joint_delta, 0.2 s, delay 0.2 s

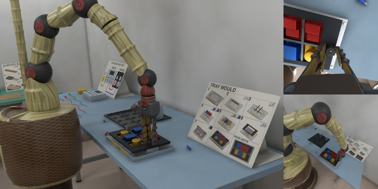R joints 41 21 38 88 -1 33 -61, 448 -370 868, -1 0 -100, 35 -94 0, 30. Torso joints 252. Base. Camera -35 -1548 1376, 35 91 -23, 92 -37 -7

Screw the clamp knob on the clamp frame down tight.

R498495504503494497975490 B500500500
